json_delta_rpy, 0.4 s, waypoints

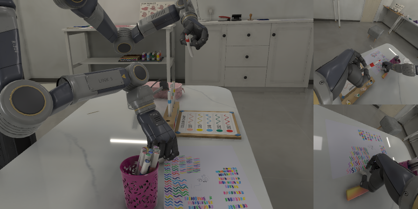R 446 -109 18, -12 8 -99, 80 -58 -14, 11, tips 17 28 107, 18 65 108, 7 44 74, -10 40 66, -21 39 59. L 510 187 288, -38 -70 -60, -91 38 14, 1, tips 17 -34 106, 19 -55 108, 7 -45 62, -10 -43 56, -22 -41 51. Base. Camera 550 -766 404, -16 93 -33, 99 15 -3

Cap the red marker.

{"right": {"position": {"x": -0.4, "y": 0.3, "z": -20.7}, "rotation": {"roll": 0.2, "pitch": -0.2, "yaw": -0.7}, "thumb": {"thumb_x": 0.2, "thumb_y": 0.4, "thumb_z": -0.2}, "index": {"index_x": -0.1, "index_y": -0.4, "index_z": -0.8}, "middle": {"middle_x": 0.0, "middle_y": -0.1, "middle_z": -0.4}, "ring": {"ring_x": -0.1, "ring_y": 0.9, "ring_z": -1.1}, "little": {"little_x": 0.7, "little_y": 0.2, "little_z": -0.7}}, "left": {"position": {"x": 0.1, "y": -0.2, "z": -0.2}, "rotation": {"roll": -0.5, "pitch": 0.0, "yaw": 0.0}, "grip": 0.00, "thumb": {"thumb_x": 0.3, "thumb_y": -6.0, "thumb_z": -2.8}, "index": {"index_x": 2.0, "index_y": 7.8, "index_z": -4.7}, "middle": {"middle_x": 0.0, "middle_y": 0.0, "middle_z": -0.1}, "ring": {"ring_x": -0.3, "ring_y": 0.6, "ring_z": 0.9}, "little": {"little_x": 0.9, "little_y": -0.2, "little_z": 0.9}}, "base": {"forward": 0.0, "left": 0.7, "turn_left": 0.0}}
